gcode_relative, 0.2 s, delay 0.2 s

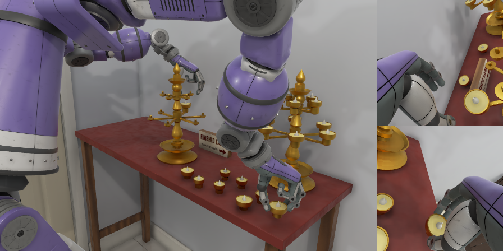R 251 -501 49, 3 -3 -100, 62 -78 4, 34, tips 15 22 124, 23 70 125, 5 71 125, -10 41 57. L 604 -50 218, 2 -3 -100, -48 87 -4, 52, tips 15 -13 124, 24 -80 125, 6 -81 126, -10 -40 66. Base. Camera -406 -649 431, 82 49 -29, 51 -86 1

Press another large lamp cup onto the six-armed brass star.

T1 G91 G1 X3.6 Y6.7 Z6.9 A-3.2 B-2.5 C1.6 S19.3
T1 M100 (ring) -0.1 1.6 -1.4
T2 G91 G1 X-8.0 Y19.8 Z-0.9 A0.0 B0.0 C2.0 S52.1
